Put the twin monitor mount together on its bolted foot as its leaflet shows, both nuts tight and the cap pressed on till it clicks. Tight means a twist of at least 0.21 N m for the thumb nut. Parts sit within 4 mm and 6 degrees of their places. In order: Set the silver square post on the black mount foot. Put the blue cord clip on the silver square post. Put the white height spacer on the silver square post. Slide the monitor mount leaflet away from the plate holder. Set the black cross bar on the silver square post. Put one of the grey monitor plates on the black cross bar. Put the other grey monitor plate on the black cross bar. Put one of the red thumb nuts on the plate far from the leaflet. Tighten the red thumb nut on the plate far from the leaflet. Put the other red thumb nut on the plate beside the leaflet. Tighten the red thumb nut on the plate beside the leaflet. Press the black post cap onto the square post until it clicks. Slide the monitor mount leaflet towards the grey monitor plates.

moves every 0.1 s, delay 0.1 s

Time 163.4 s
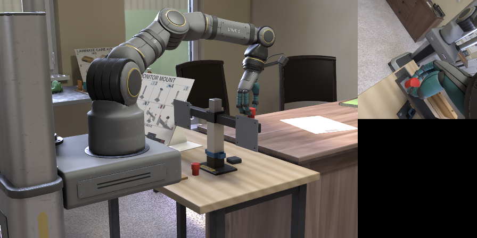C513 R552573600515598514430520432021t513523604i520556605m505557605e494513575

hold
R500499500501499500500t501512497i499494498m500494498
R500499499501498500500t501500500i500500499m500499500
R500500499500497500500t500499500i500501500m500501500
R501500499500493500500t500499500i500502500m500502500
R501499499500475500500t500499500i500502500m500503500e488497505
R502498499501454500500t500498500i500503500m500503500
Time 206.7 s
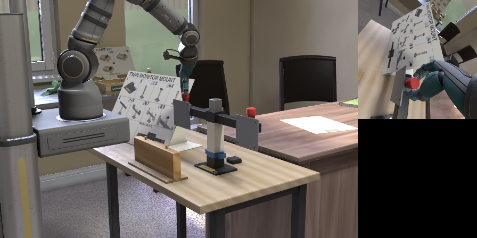C513 R505572671504598480487521597035t513515604i520563605m506563605e454481617

R499501499499437500500
R499501499499441500500
R500500499499460500500
R500500499500481500500
hold
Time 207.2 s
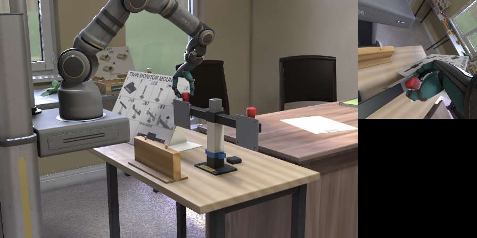C513 R505572671518598491414520547035t513515604i520563605m506563605e467489618

hold
hold
R501500500500501500500t500502500i500498500m500497500
R500500500500502500500t500505500i500496500m500495500
R500500500500503500500i500496500
R500500500500504500500t500504500i500496500m500495500
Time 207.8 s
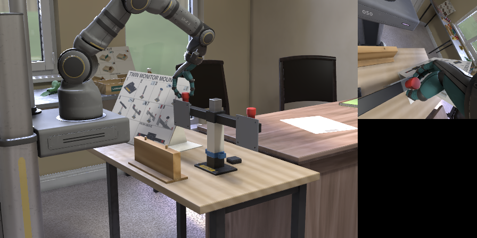C513 R505572671519598492413521544032t513517604i520561605m506561605e467490618

R501499500500504500500t500504500i500496500m500495500
R501499500500507500500t500504500i500496500
R501500500499524500500t500499500i501500500m500499500
R502500501499544500500t501515496i499494498m499493497
R502500501500558500500t504529489i498487496m499486494
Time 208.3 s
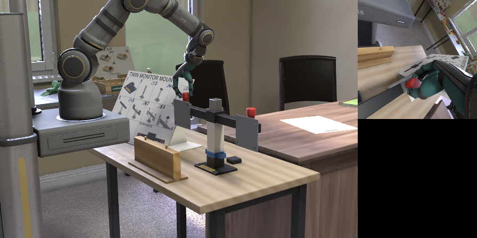C513 R505572671517598488420521556024t512520605i520557605m506557606e466488617

R502499500501563500500t506537482i497482493m499482491
R502499500501564500500t505535483
R502499500500564500500t505535483i498482494m499481491
R503499500500563500500t505533484i498483494m498481492
R503499499500561499500t504531486i498484495m498483493
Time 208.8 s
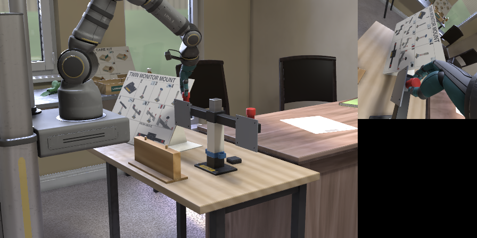C513 R505572671500598479501521598020t512523604i519555605m506557605e453480617

R502499499501557499500t504527489i498487496m499485495
R502500498501553499500t503521492i499490497m501488496
R502500499501548500500t502518494i499491497m500489496
R501500499500546500500t501513496i499494498m500492497
R501500499500545500500t501512497i499494499
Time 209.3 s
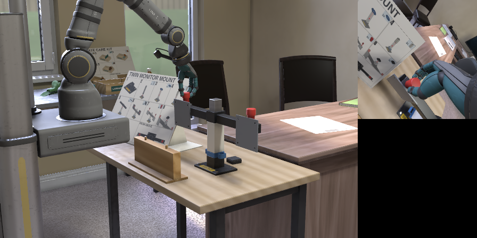C513 R505572671484598487577521561021t513523604i520556605m506557605e442476622

R501500498500545500500
R501499498500547500500t502518494i499492498m499490496
R501500498500551500500t502518495m499491497
R501500498500556500500t502517495i499493498
R501500498500560500500t502519494i499492498m500490496
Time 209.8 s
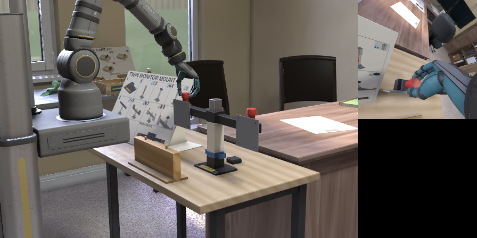C513 R505572671479598501598521493021t512522604i520555605m505556605e440477627

R500500498500562500500t503522493i499491498m499489496
R499500498500563499500t503525491i498490497m499488495
R499500499500564499500m499487495
R499500499500564500500t503524491e520515518
R499500499501564500500t503523492i499490497m500488495
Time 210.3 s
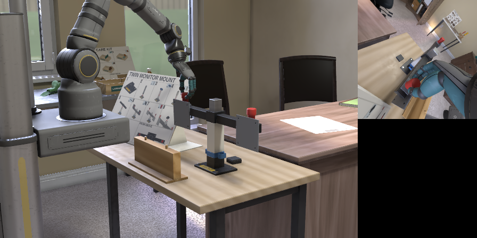C513 R505572670490598518548520415020t512523604i520555605m505556605e446481636

R499500499501563500500t503522493
R498500500501563500500t503521493i499491497
R498500501501559500500m500489496
R499500501500541501500t502517495i499493498m500491497
Rt501513497i499495499m500492498
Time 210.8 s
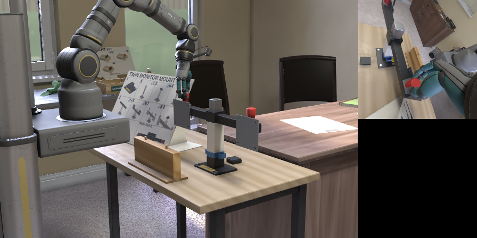C513 R505573670511598518454521414021t513522604i520555605m505556605e454488642

R500499500500505500500
Rm499492497
Rt501513496
Rt501509498i499496499m499494498
R500500500501498500500t500503500i500499500m500498500
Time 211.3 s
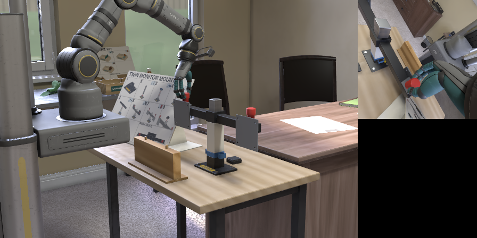C513 R505573670513598515439520423022t513522605i520556605m505557605e455489643

Rt500499500i500501500m501501500
R500499500500497500500t500499500m501502500
R501499500500493500500t500499500i500502500m500502500
R501499499500475500500t500498500i500503500m500503500
R502499499501455500500t500495500i500506500m500505500
